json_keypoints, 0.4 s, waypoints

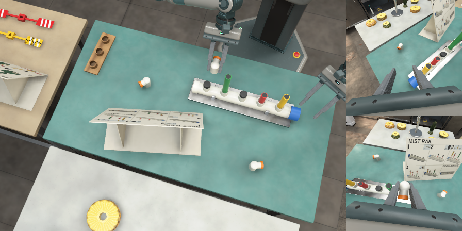R 651 -71 260, 56 15 -82, 25 -97 0, 33. L 604 316 212, 58 -20 -79, -33 -94 0, 59. Base. Camera 1235 141 1476, -26 -20 -94, -51 86 -4
{"right": {"points": [583.6, -88.4, 357.3, 644.3, -45.5, 259.5, 657.6, -96.4, 259.5]}, "left": {"points": [534.0, 340.2, 306.5, 591.1, 278.4, 212.2, 617.3, 353.1, 212.4]}, "base": [0.0, 0.0, 0.000]}

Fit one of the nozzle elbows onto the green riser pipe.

{"right": {"points": [578.1, -28.2, 359.0, 643.6, -1.3, 261.6, 648.4, -21.2, 261.5]}, "left": {"points": [533.7, 339.8, 305.6, 590.8, 278.1, 211.3, 617.0, 352.7, 211.5]}, "base": [-0.1, -0.3, 0.000]}
